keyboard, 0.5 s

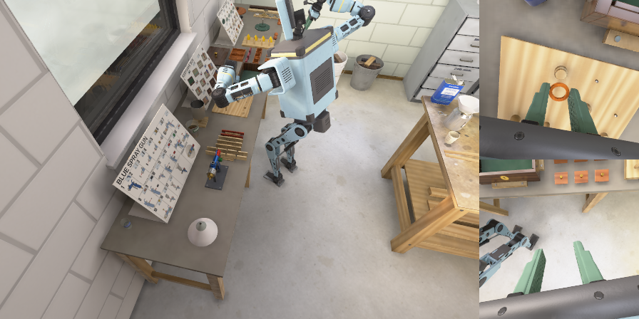R 488 918 1923, -33 94 2, 3 -1 100, 40. L -53 1216 1562, -1 100 0, 98 1 -21, 27. Base. Camera 2079, 0 79 61, 100 -1 0

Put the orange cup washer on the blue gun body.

L> a14 r40 s108 q16 x5
